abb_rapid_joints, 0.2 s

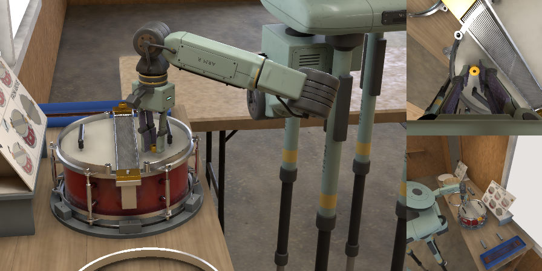R joints -90 110 66 111 62 103 -70, 578 192 1005, 0 0 -100, 66 -75 0, 20. Torso joints 594. Base. Camera 826 1581 1658, -23 -88 -41, -97 25 1
MoveAbsJ [-89.9,110.4,65.9,111.0,61.7,103.3,-70.1], vmax, fine, tool0;
g_MoveTo 19.8;
Set_torso [593.8];
Set_base [0.0,0.0,0.0];

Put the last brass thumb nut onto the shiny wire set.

MoveAbsJ [-88.8,111.4,64.7,107.5,61.0,105.6,-74.8], vmax, fine, tool0;
g_MoveTo 12.0;
Set_torso [592.3];
